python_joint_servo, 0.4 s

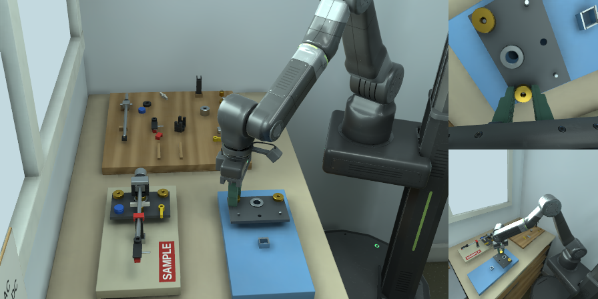R joints -65 48 73 0 60 -114, 357 492 69, 0 0 -100, 2 100 0, 24. Torso joints 462. Base. Camera 162 1512 888, 18 -81 -55, -97 -24 4
arm.servo_j([-1.139, 0.833, 1.267, 0.003, 1.045, -1.986])
arm.gripper.move(0.024)
torso.move(0.462)
base.move(0.000, 0.000, 0.000)

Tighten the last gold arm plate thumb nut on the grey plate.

arm.servo_j([-1.140, 0.834, 1.265, 0.002, 1.045, -1.019])
arm.gripper.move(0.000)
